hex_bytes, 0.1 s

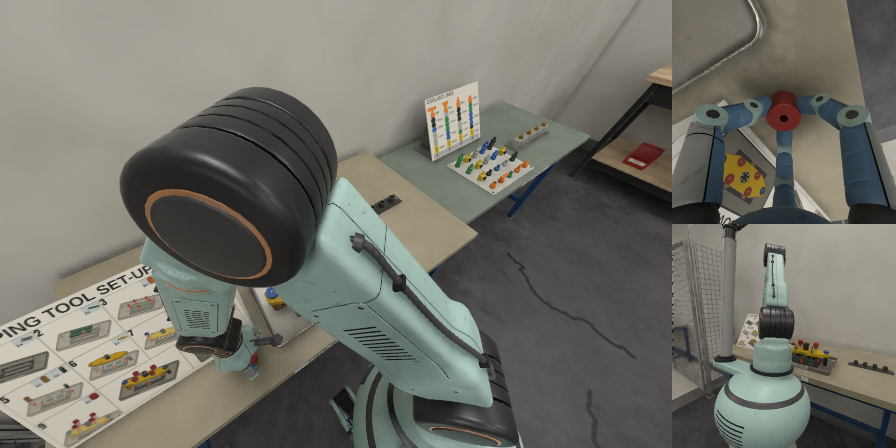R -216 669 130, -1 100 1, -38 0 -93, 27, tips 0 -22 146, 19 11 146, -18 11 147. Base. Camera 694, 0 77 64, 100 0 0

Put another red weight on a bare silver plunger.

7FE8007908008007E4E97800800800800800800800800800800800800
